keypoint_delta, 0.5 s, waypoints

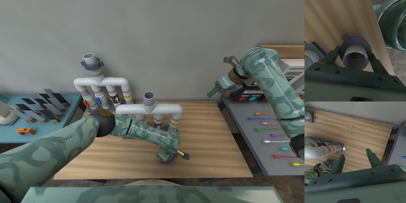R 316 386 383, -14 96 25, 90 2 43, 66. L 84 674 166, 1 100 -1, -67 1 -74, 89. Base. Head 0 50. Camera 1457, 0 77 64, 100 0 0

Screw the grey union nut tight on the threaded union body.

R500500500 L499511500481500605519499393 B500500500
